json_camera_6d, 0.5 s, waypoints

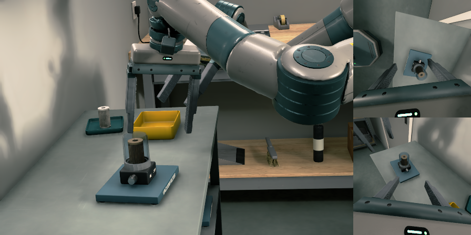R -1 -45 1428, -51 82 -26, -65 -17 74, 90. L -35 17 1192, -9 91 40, -98 -1 -20, 108. Camera 520, -7 -96 -28
{"right": {"position": [-0.001, -0.045, 1.428], "rotation": [-0.565, -0.545, -0.620, -0.651, -0.167, 0.740], "gripper": 0.090}, "left": {"position": [-0.035, 0.017, 1.192], "rotation": [0.181, 0.405, -0.896, -0.979, -0.008, -0.201], "gripper": 0.108}}

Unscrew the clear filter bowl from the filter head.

{"right": {"position": [-0.001, -0.045, 1.429], "rotation": [-0.565, -0.545, -0.620, -0.652, -0.166, 0.740], "gripper": 0.090}, "left": {"position": [-0.086, 0.018, 1.286], "rotation": [-0.153, 0.289, -0.945, -0.986, 0.025, 0.168], "gripper": 0.104}}
